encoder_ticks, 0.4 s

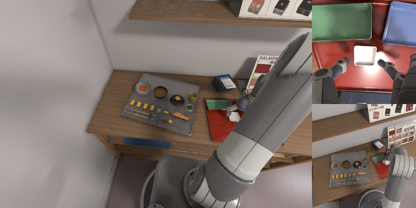R joints 22 32 -9 107 -5 48 35, 518 -259 53, 0 0 -100, 12 -99 0, 80, tips 0 -52 176, 30 124 157, 0 51 178, -30 125 157. Torso joints 748. Base. Camera 11 170 767, 56 11 -82, 19 -98 0
2298,2417,1941,3266,1993,2594,2442,80,0,-52,176,30,124,157,0,51,178,-30,125,157,748,0,0,2048

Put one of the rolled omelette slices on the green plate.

2282,2374,1936,3272,1970,2637,2434,57,0,-43,176,30,125,157,0,40,178,-30,125,157,748,0,0,2048
